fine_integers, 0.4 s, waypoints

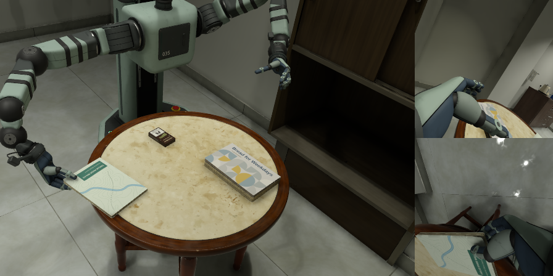R 421 -561 545, 77 63 -10, -8 -6 -99, 19, tips 13 22 105, 18 55 105, 3 53 106, -11 55 102. L 535 88 757, 10 -99 -13, -99 -9 -7, 81, tips 13 10 103, 18 -89 104, 3 -89 105, -11 -90 102. Camera 1216 -830 1340, -57 56 -61, 64 76 10
42079,-56078,54517,-15459,7445,-6635,1892,1279,2228,10460,1752,5467,10549,313,5292,10568,-1069,5547,10207,53494,8796,75695,13532,-13083,12604,8060,1261,1027,10333,1775,-8898,10428,332,-8946,10526,-1057,-9014,10208

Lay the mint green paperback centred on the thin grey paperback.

43094,-55225,54511,-15458,7442,-6646,1017,1279,2201,10465,1753,4518,10560,312,4350,10578,-1070,4760,10211,53475,8791,75716,13517,-13084,12621,8060,1260,1026,10332,1776,-8898,10428,332,-8946,10526,-1057,-9014,10208
